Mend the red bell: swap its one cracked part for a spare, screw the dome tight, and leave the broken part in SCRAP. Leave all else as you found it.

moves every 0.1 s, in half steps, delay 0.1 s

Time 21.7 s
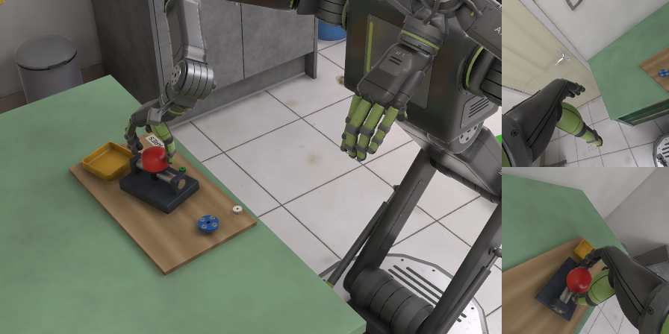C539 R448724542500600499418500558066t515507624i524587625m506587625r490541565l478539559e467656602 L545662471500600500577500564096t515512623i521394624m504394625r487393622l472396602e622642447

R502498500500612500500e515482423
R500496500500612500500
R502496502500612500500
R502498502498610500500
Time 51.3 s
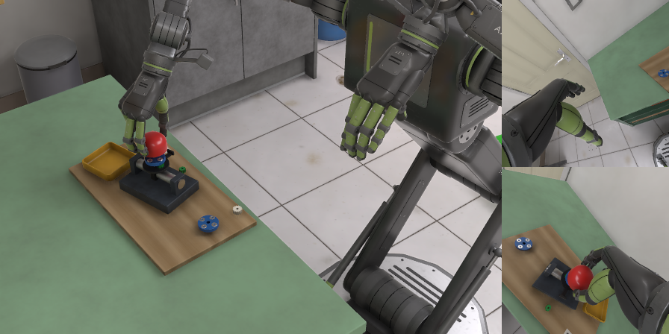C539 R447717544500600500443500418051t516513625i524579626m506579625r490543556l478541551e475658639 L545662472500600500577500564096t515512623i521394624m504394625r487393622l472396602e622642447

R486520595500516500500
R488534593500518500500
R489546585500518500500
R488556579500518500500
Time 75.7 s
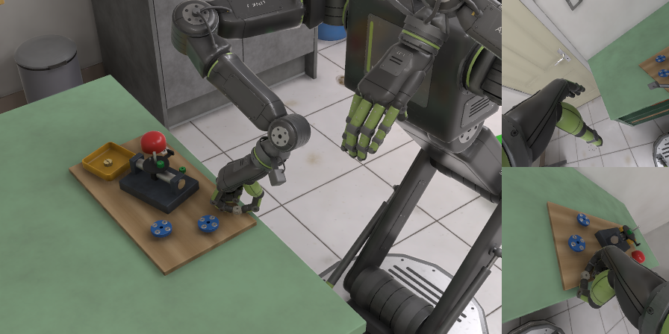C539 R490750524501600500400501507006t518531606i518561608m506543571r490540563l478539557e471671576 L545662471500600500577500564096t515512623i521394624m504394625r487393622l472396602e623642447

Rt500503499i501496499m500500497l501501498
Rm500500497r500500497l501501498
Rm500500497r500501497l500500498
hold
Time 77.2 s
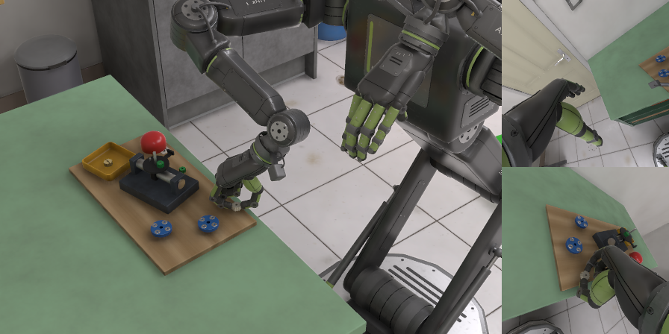C539 R489746524500600500400500505006t518532606i519561608m506545565r490542557l479542552e470669577 L545662471500600500577500564096t515512623i521394624m504394625r487393622l472396602e623642447

R460432521500462500500
R447440527500454500500
R440448530500450500500
R436456532500448500500
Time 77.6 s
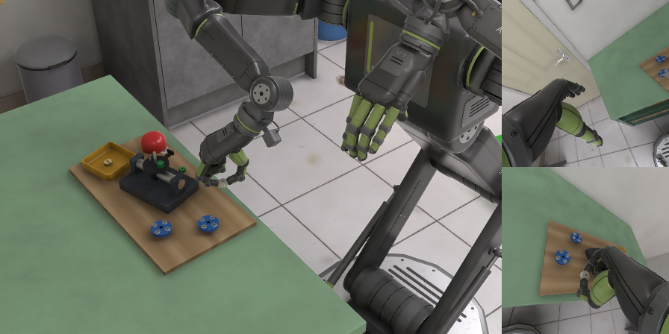C539 R481733528500600501402500478006t518532606i519561608m506545565r490542557l479542552e467658594 L545662471500600500577500564096t515512623i521394624m504394625r487393622l472396602e623642447

R435464534500448498500
R433470533500448498500
R433472535500448500500
R431476535500448502500
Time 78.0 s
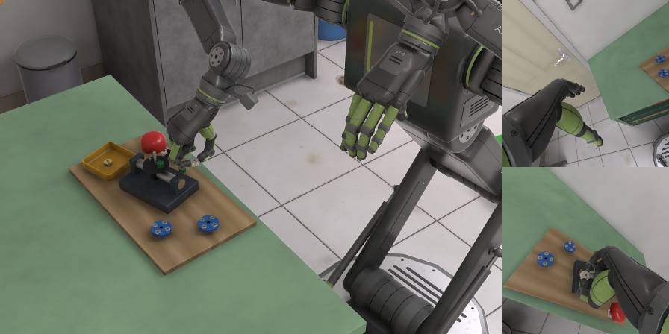C539 R467725534501600501418501443006t518532606i519561608m506545565r490542557l479542552e469656621 L545662472500600500577500564096t515512623i521394624m504394625r487393622l472396602e623642447

R429480534500450500500
R427488534500456500500e519508552
R431494533498464502500e515504533
R453506524500476502500e507508517
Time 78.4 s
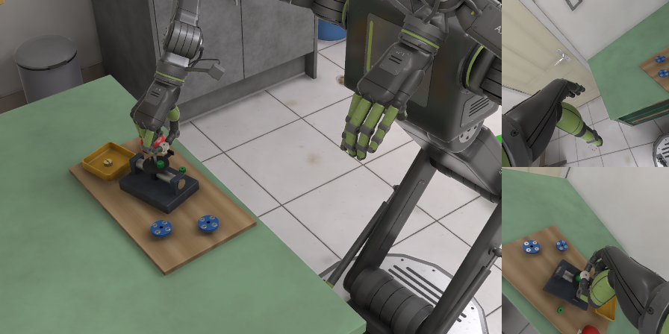C539 R451721541501600501443501418006t518532606i519561608m506545565r490542557l479542552e474659637 L545662472500600500577500564096t515512623i521394624m504394625r487393622l472396602e623642447

R475514514500486502500
R491512505
hold
R504498501
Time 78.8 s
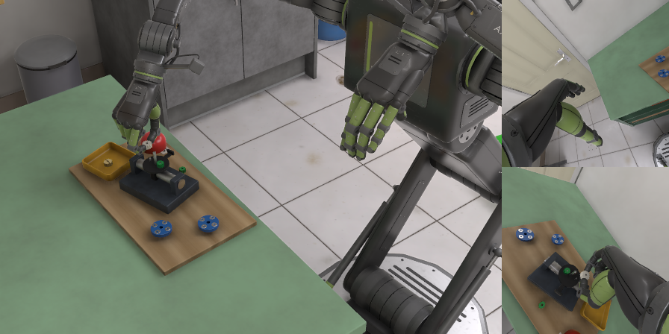C539 R444724545501600500453500412006t518532606i519561608m506545565r490542557l479542552e474661639 L545662472500600500577500564096t515512623i521394624m504394625r487393622l472396602e622642447

hold
hold
Rt499503499i500495498
hold
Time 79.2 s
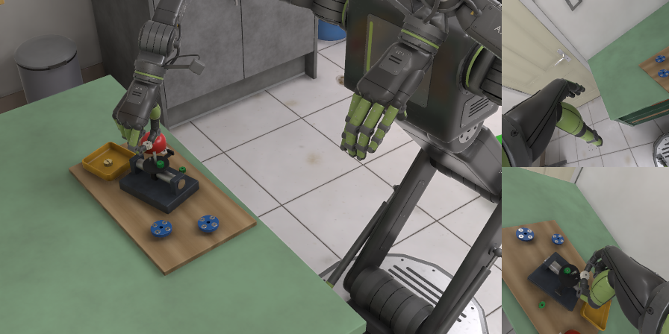C539 R444724545500600500453500412006t518532606i519561608m506545565r490542557l479542552e474661639 L545662472500600500577500564096t515512623i521394624m504394625r487393622l472396602e622642447

R504496499
hold
hold
hold
R502510500
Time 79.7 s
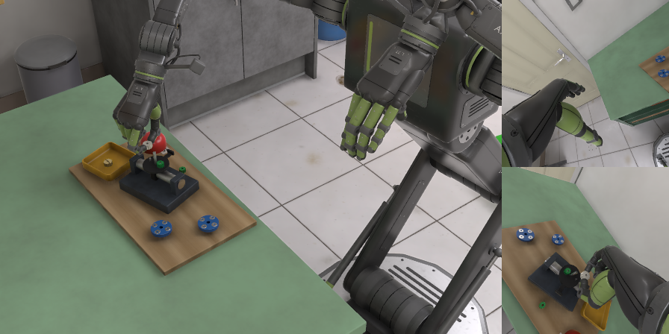C539 R444724545500600500453500412006t517532607i518561608m506545565r490542557l479542552e474660639 L545662472500600500577500564096t515512623i521394624m504394625r487393622l472396602e622642447

R502522498
R502528500
R502524500
R502522500
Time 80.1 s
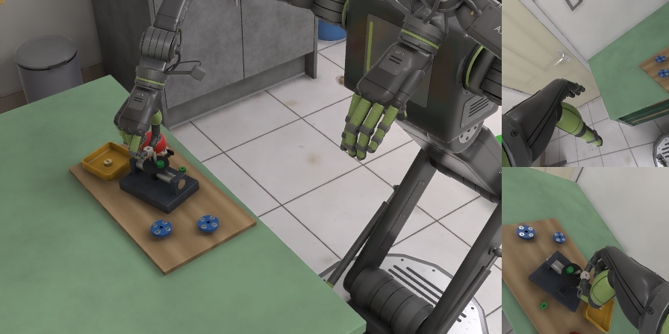C539 R444728544500600500453500412006t517532607i518561608m506545565r490542557l479542552e474662638 L545662472500600500577500564096t515512623i521394624m504394625r487393622l472396602e623642447

R502520500
hold
R502502502
R502498500
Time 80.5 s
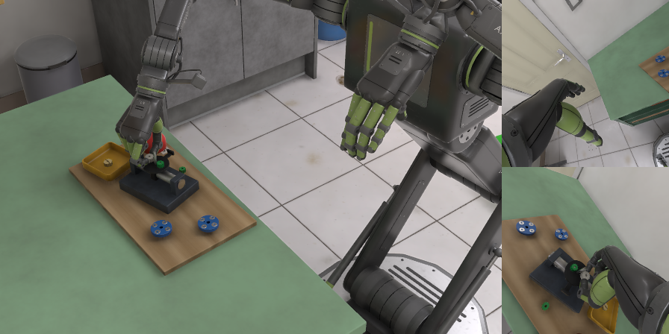C539 R444732544500600500453500412006t517532607i518561608m506545565r490542557l479542552e473663638 L545662472500600500577500564096t515512623i521394624m504394625r487393622l472396602e623642447

hold
Rt501502499i501496498
R502500500t500501499i500499499
R502502500t500499500i500501500
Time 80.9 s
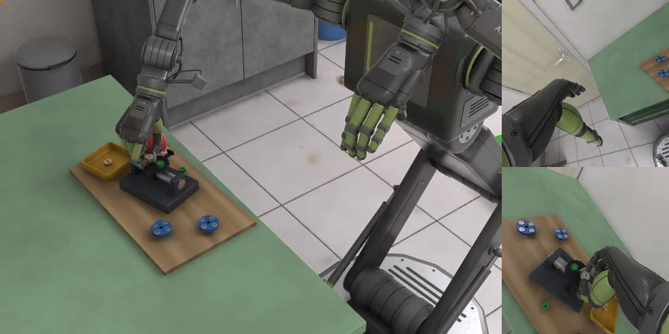C539 R444732544500600500453500412006t517532607i518561608m506545565r490542557l479542552e473663638 L545662472500600500577500564096t515512623i521394624m504394625r487393622l472396602e623642447

Rt499496501i499503500
Rt499494501i499505500
Rt499493500i499507500m500499504r500499504l500500502
R502496500t500497500i499505500m500500506l500500503
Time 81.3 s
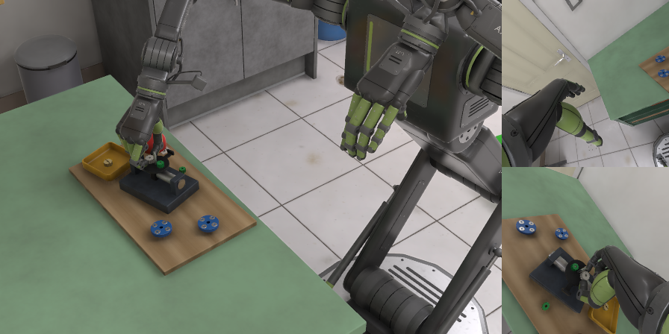C539 R444733544500600500453500412011t517528607i518564608m506545565r490542557l479542552e473663638 L545662472500600500577500564096t515512623i521394624m504394625r487393622l472396602e623642447

R502490500t500500499i500502500m500500506l500499504
R502482500m500500505r500500502l501498505
R502470500m500499504r500500502l501498503
R504460501r500500502l500499503
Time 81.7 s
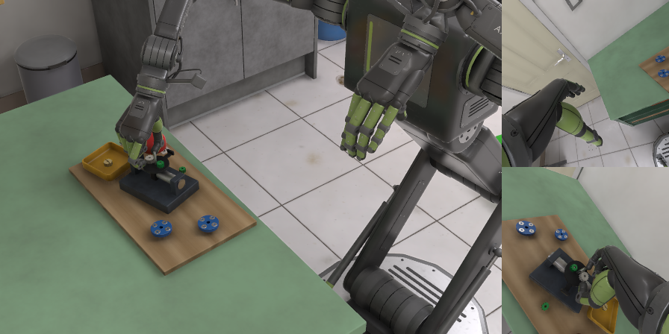C539 R444731544500600500453500412016t517525607i517568608m506544571r490541561l478540556e474663638 L545662472500600500577500564096t515512623i521394624m504394625r487393622l472396602e623642447

R504462501r500500502
R502472500r500500502
R502484500r500500502
hold
